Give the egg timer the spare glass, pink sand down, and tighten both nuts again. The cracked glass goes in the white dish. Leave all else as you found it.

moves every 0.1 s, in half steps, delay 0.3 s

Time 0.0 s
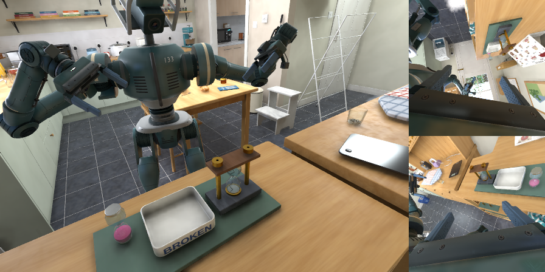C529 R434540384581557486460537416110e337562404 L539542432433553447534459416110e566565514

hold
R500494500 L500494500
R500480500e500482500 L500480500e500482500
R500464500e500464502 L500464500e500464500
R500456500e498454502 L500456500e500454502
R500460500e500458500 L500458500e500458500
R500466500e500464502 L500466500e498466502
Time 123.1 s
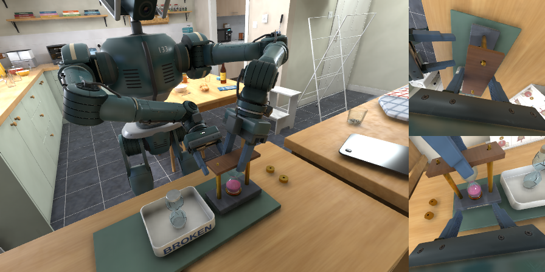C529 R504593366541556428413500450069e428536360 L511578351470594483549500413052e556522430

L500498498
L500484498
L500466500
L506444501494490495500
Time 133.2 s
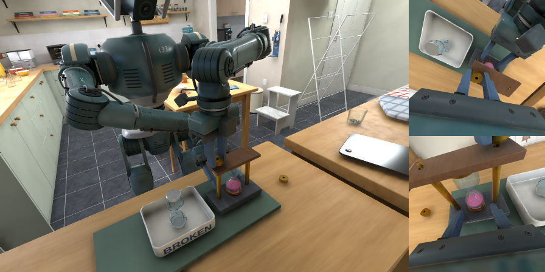C529 R510598355541554427413501451061e428539360 L501572345500600500585500553026e536516412

L502500496500612502500
L502502496500614502500
L502502496500614502500e502502502
L500502496500612502500
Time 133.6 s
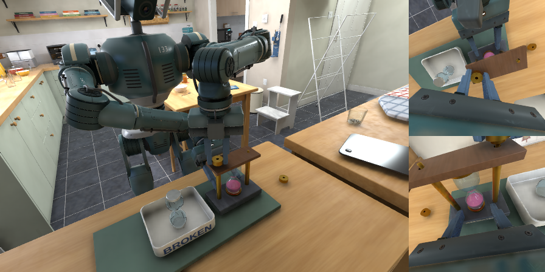C529 R510598355541554427413501451061e428539360 L502572345500600500599500484026e537517412

L500502496500612502500
L500502496500614502500
L500502498500614502500
L500502498500614502500
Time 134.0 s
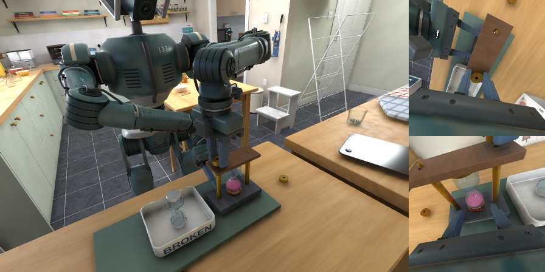C529 R510598355541554427413501451061e428539360 L502572345500600500545500411025e537519411

L500502498500614502500
L500500498500612500500
L498500498500612500500
L498498498500612502500
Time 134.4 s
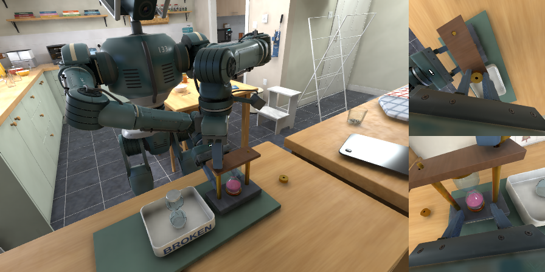C529 R510598355541554427413501451061e428539360 L502572345500600500464500407026e537520411

R498514502 L500498500500614502500
L500498500500614500500
L500498500500606500500
L500498500500566500500
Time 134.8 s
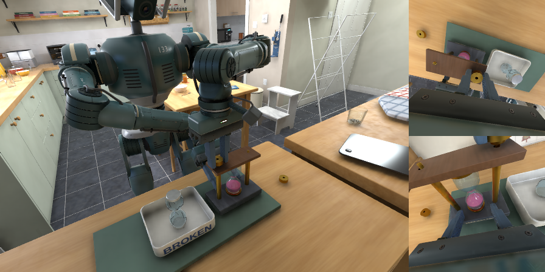C529 R510598355541554427413501451061e428539360 L502572344500600500407500464026e537521411

L502498500500524500500
hold
hold
L500500500500500500500
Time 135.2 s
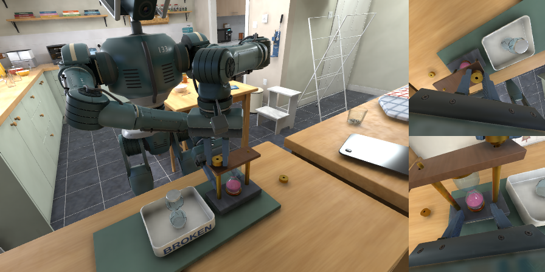C529 R510598355541554427413501451061e428539360 L502572344500600500403500522026e536522411

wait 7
L500500498500500500510
hold
hold
hold
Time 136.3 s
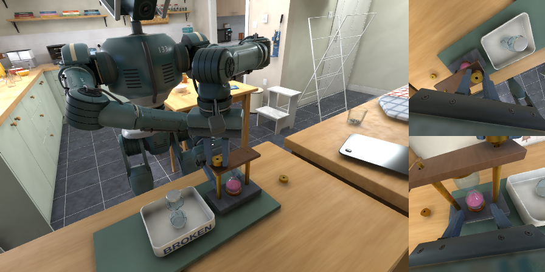C529 R510598355541554427413501451061e428539360 L502572344500600500403500525026e536522411

hold
L502502500500468500500
L504504502500420500500
L504502502500390500500
L502502500500380500500
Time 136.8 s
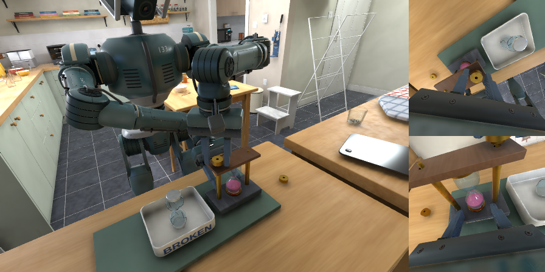C529 R510598355541554427413501451061e428539360 L501572344500600500403500522035e536522411

L500502498502380500500
L500502498502378500500
L500500498500378500500
L502502500500380500500
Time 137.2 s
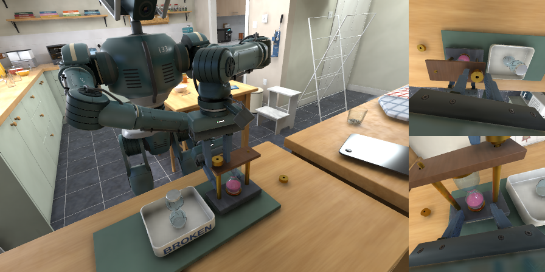C529 R510598355541554427413501451061e428539360 L502572345500600500415500447035e537521411

L502502500500380500500
L500502498500378500500
L500500498500378500500
L500500498500382500500e500488502
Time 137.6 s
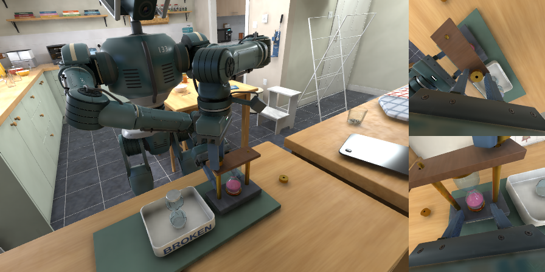C529 R510598355541554427413501451061e428539360 L502572345500600500477500403035e537521411

L500502498500380500500
L500502498500380500500
L500502498502380500500
L502500498502380500500
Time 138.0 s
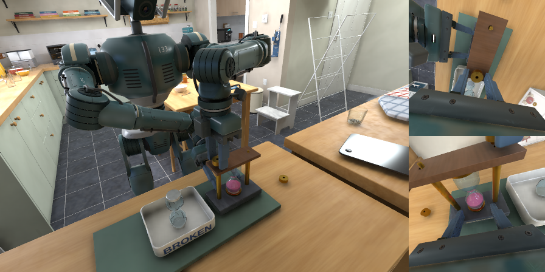C529 R510598355541554427413501451061e428539360 L502572345500600500570500428035e537519411

L502500498500380500500
L502502500500380500500
L500502500500378500500
L500500498502380500500
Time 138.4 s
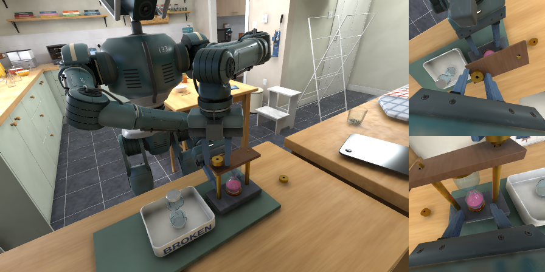C529 R510598355541554427413501451061e428539360 L502572345500600500600500498035e536519411

L500500498502380500500
L502502498502380498500
L502502498500380498500
L500500498500380500500e498484502
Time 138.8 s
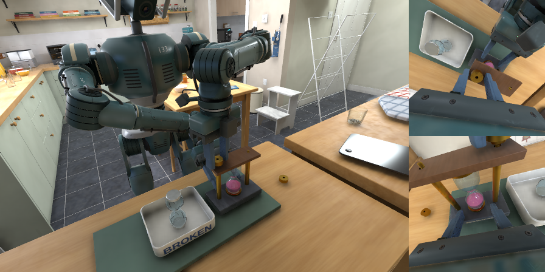C529 R510598355541554427413501451061e428539360 L502572345499600500556500583035e537517411

L500500500500380500500
L500500498500378500486
L500502498500410500500
L500502498500456500500
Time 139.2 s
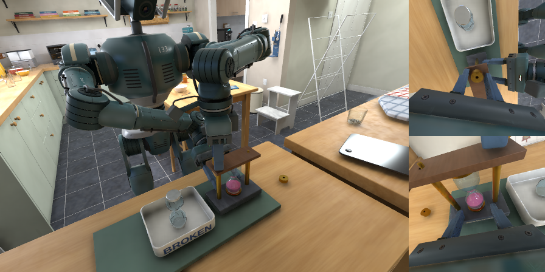C529 R510598355541554427413501451061e428539360 L502572345500600500472500596035e536514412

hold
hold
L502502500502532500500
L502502500502580500500
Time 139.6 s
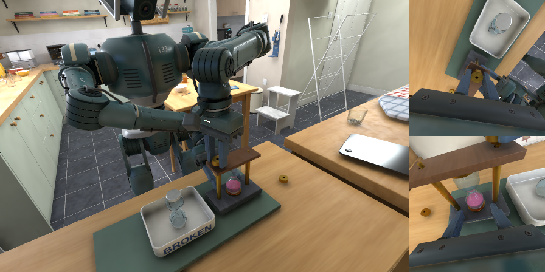C529 R510598355541554427413501451061e428539360 L502572345500600499428501569026e536514412

L502502500500610500500
L502502500500620502500
L502502498500618500500
L502502498500620500500
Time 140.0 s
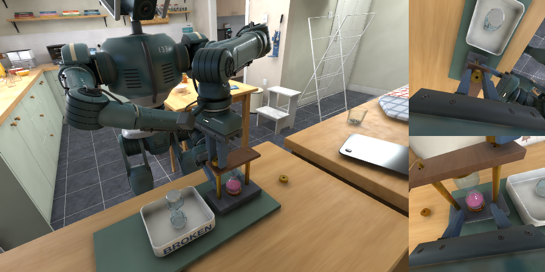C529 R510598355541554427413501451061e428539360 L502572345500600500458500591025e536515412

L502502498500622500500
L502502498500620500500
L502502498500620500500
L502502498500618500500
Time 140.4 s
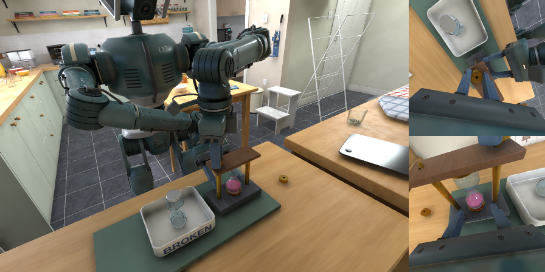C529 R510598355541554427413501451061e428539360 L502572345500600500534500594025e536516411

L502502498500620502500
L502502498500622502500
L500502498500620500500
L500502498500622502500
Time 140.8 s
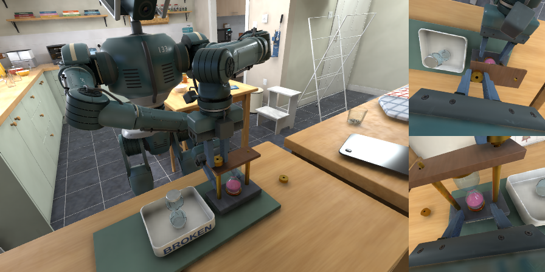C529 R510598355541554427413501451061e428539360 L502572345500600500597500524025e537519411

L500502498500622502500
L500502498500620502500
L500502498500620502500
L500502498500618502500
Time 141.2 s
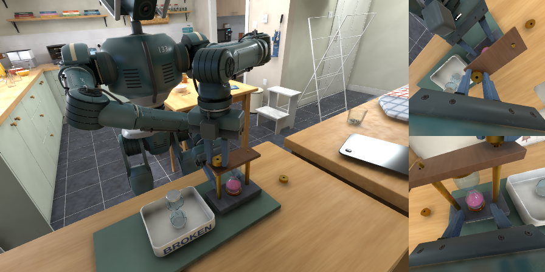C529 R510598355541554427413501451061e428539360 L502572345500600500580500440026e537520411

L500502498500620502500
L500502498500622500500
L500504500500622500500
L500504500500622502500
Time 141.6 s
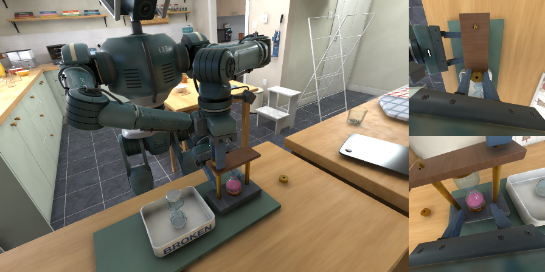C529 R510598355541554427413501451061e428539360 L502572345500600500504500400025e537521411

L500504500500620502500
L500504500500622502500
L500504500500622500500
L500504500500620500500
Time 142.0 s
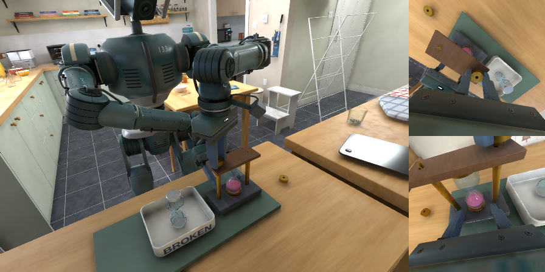C529 R510598355541554427413501451061e428539360 L502572345500600500425500434026e537522411

L500504500500588500500
L502504500500542500500
hold
hold
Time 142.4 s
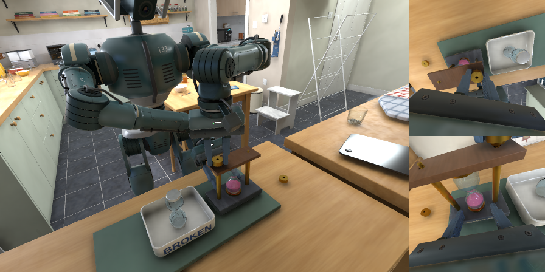C529 R510598355541554427413501451061e428539360 L502572345500600500401500514025e537523411

L502502500502498500510
hold
hold
L500502498500470500500e502490504
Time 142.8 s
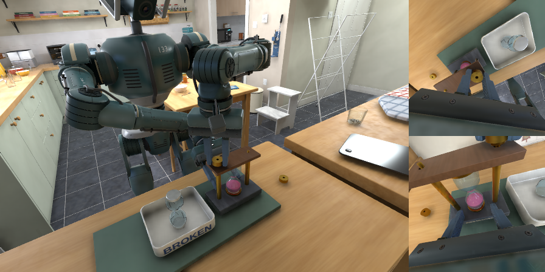C529 R510598355541554427413501451061e428539360 L502572345500600500403500524027e537523411

L500502498500422500500
L502500498500390500500
L502500498500380500500
L500502498500380500500
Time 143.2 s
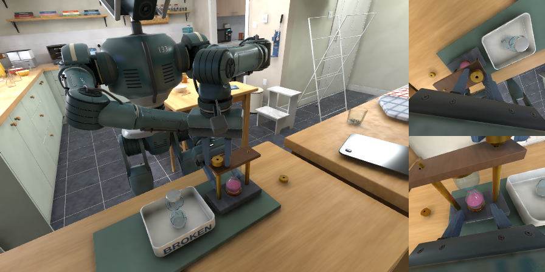C529 R510598355541554427413501451061e428539360 L502572345500600500401500516035e537522411

L500502498500378500500
L500502500500380500500
L500500500502380500500
L500500498502380500500
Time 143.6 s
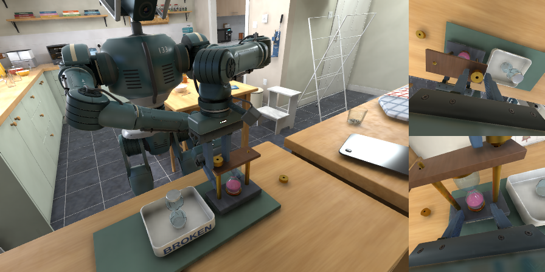C529 R510598355541554427413501451061e428539360 L502572345500600500430500429035e537521411

L500502498500378500500
L502502498500382500500
L502500498500380500500
L502500498500380498500
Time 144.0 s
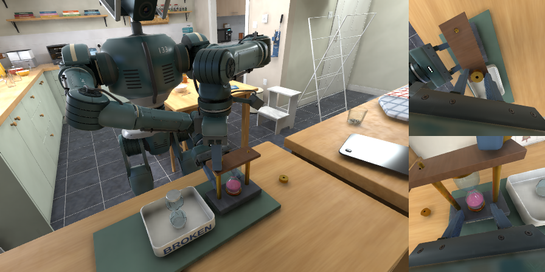C529 R510598355541554427413501451061e428539360 L502572345500600500511500401035e537521411

L500502500502382500500
L500502500502380500500
L502502498500380500500
L500500498500380500500
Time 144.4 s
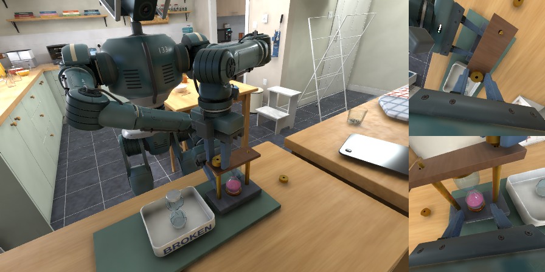C529 R510598355541554427413501451061e428539360 L502572345500600500577500436035e537520411

L500502498500378500500
L500502498502380500500e498484502
L500502498502380500500
L500500498500378498500
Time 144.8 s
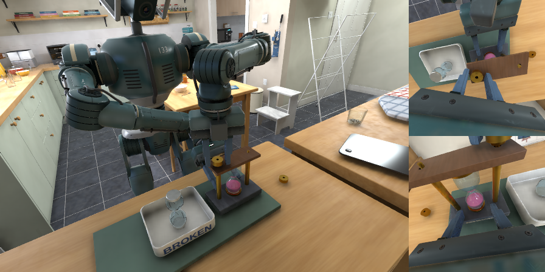C529 R510598355541554427413501451061e428539360 L502572345500600500598500519035e537519411

L500502500500380498500
L502500500500382500500
L502500498500380500500
L502500498502380500500
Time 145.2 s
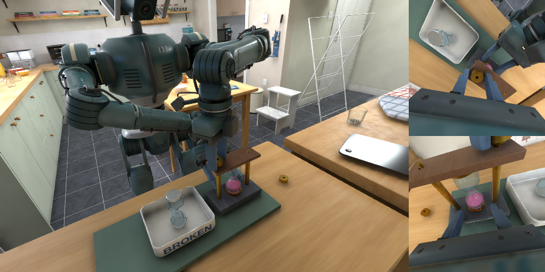C529 R510598355541554427413501451061e428539360 L502572345500600500537500593035e536516411

L500502498502380500486
L500502498500410500500
L500502498500458500500
hold
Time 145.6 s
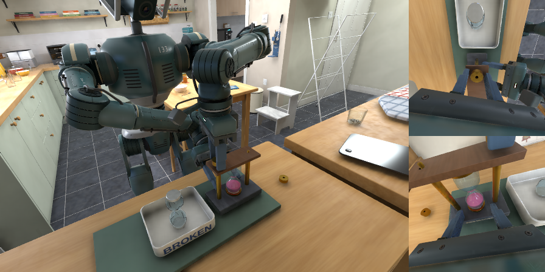C529 R510598355541554427413501451061e428539360 L502572345500600500462500592035e536515412

hold
L500500498500532500500
L500502498500578502500
L500502498500610502500
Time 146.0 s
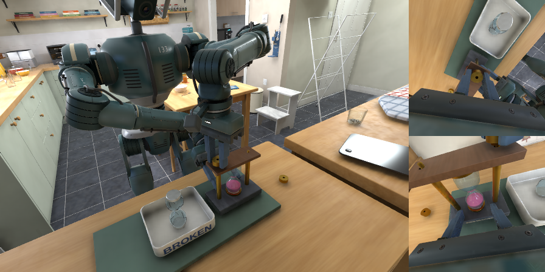C529 R510598355541554427413501451061e428539360 L502572345500600500428500569026e536514412

L502502498500620500500
L502502498500618500500
L502502498500620500500
L502502498500622502500
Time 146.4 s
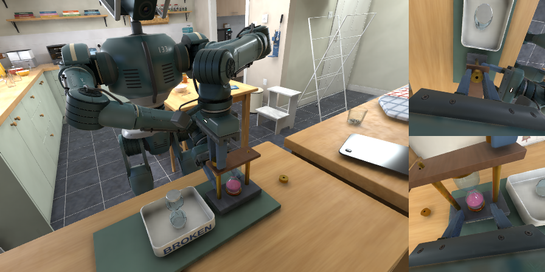C529 R510598355541554427413501451061e428539360 L502572345500600500469500595026e536515412

L502502498500620502500
L502502498498620500500
L502502498498620500500
L500502498500620502500
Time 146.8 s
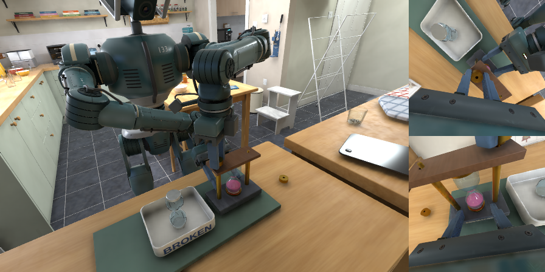C529 R510598355541554427413501451061e428539360 L502572345500600500562500578026e536518411

L500502498500620502500
L500502498500620502500
L500502498500620500500
L500502498500622500500
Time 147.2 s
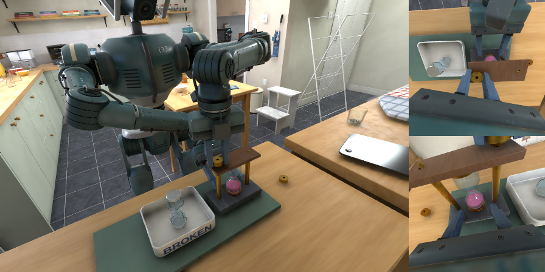C529 R510598355541554427413501451061e428539360 L502572345500600500600500501026e537519411

L500502498500620502500
L500502498500620502500
L500502498500622502500
L500502498500620500500
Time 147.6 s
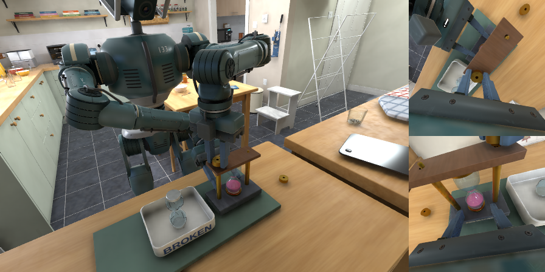C529 R510598355541554427413501451061e428539360 L502572345500600500572500431026e537520411

L500502498500620500500
L500502498500620502500
L500502500500620502500
L500502500500620500500
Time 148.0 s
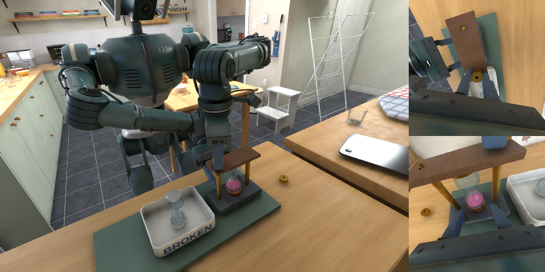C529 R510598355541554427413501451061e428539360 L502572345500600500482500402026e537522411

L500502500500620500500e500498500
L500502500500620500500
L500502500500620502500
L502502500500590502500
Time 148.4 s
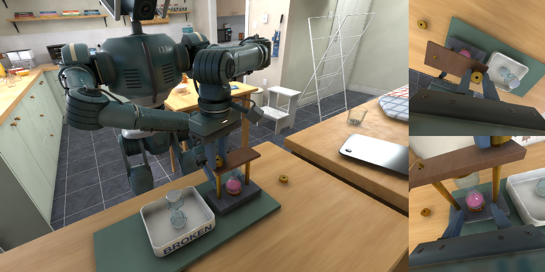C529 R510598355541554427413501451061e428539360 L502572345500600500412500452026e537522411

L502502500500542500500
hold
L502502500502502500500
hold
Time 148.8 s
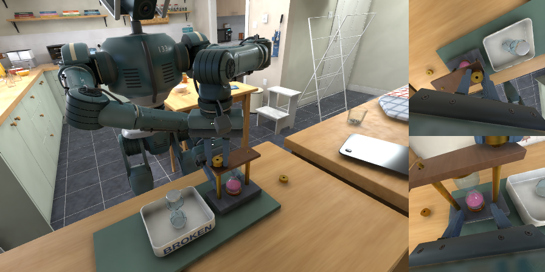C529 R510598355541554427413501451061e428539360 L502572345500600499403500522026e537523411

hold
L502502500500498500510
hold
L500500498
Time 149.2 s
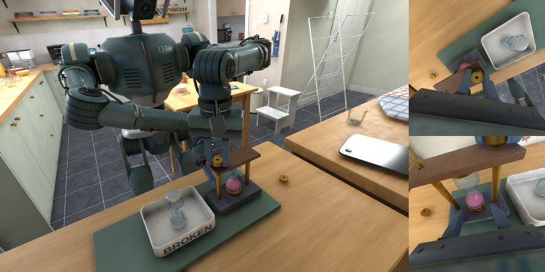C529 R510598355541554427413501451061e428539360 L502572345500600500403500524026e537523411

hold
L500500498
L502500498500470500500
L502502498502422500500
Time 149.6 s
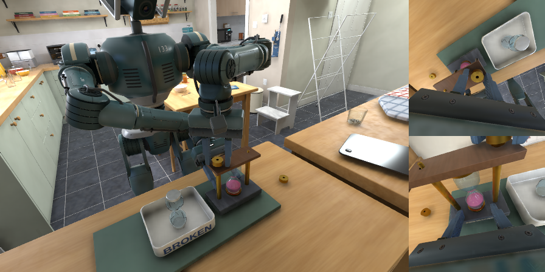C529 R510598355541554427413501451061e428539360 L502572345500600499403500523036e537523411

L500502498502390500500
L500502498500382500500
L500500498500380500500
L502500500500380500500
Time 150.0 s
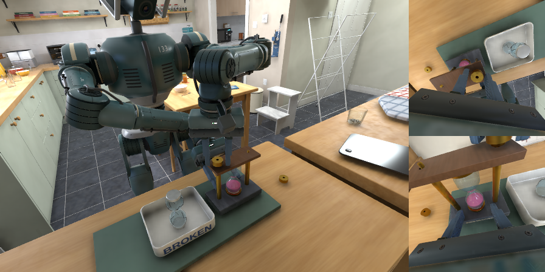C529 R510598355541554427413501451061e428539360 L502572345500600500401500487036e537522411

L500500500502378500500
L500502498502380500500e496490498
L500502498500378500500
L502500498500380498500
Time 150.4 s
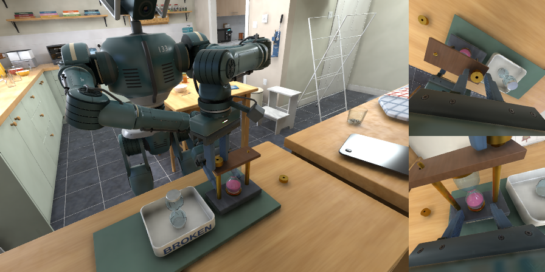C529 R510598355541554427413501451061e428539360 L502572345500600500447500415036e537522411

L502500498500380500500
L500502498500382500500
L502502498500380500500
L502502500502380500500
